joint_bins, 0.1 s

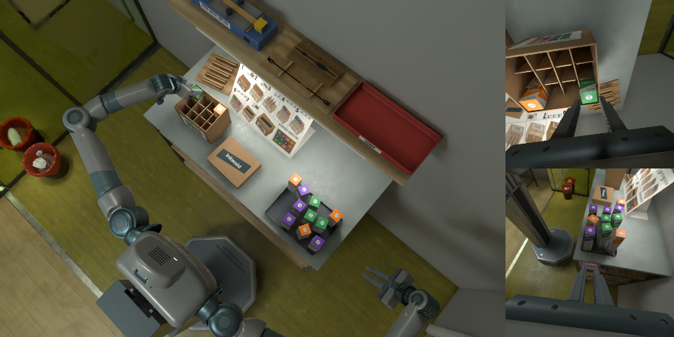R joints 89 78 -80 83 -56 96 -83, 525 -507 263, -2 57 -82, 100 4 0, 16. L joints 109 76 -113 100 79 -57 31, 653 553 191, 50 2 -87, -5 100 0, 47. Torso joints 753. Base. Camera 275 -261 1723, 17 22 -96, 68 -74 -5

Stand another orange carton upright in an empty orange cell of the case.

128 128 128 128 128 128 128 32 129 127 130 131 130 126 125 94 128 128 128 128
